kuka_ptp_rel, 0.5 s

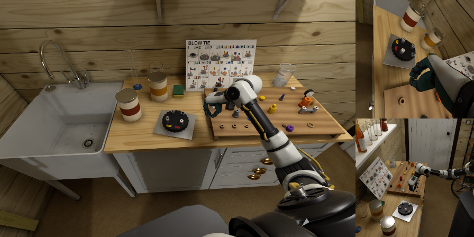R joints 14 43 108 60 -81 -19, 475 -353 1020, 1 0 -100, 83 56 1, 4, tips 15 35 124, 23 55 125, 6 54 125, -10 43 56, -22 41 51. Torso joints 447. Base. Head -21 48. Camera 64 -34 1548, 62 -24 -75, -36 -93 0

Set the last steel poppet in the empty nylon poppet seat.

PTP_REL {A1 9.19, A2 -30.90, A3 -1.86, A4 -38.11, A5 -10.38, A6 7.38}
GRIP(0.0)
SET_thumb({thumb_x -1.0, thumb_y 4.2, thumb_z -1.2})
SET_index({index_x 0.6, index_y -1.5, index_z -0.1})
SET_middle({middle_x -0.7, middle_y -1.0, middle_z -1.3})
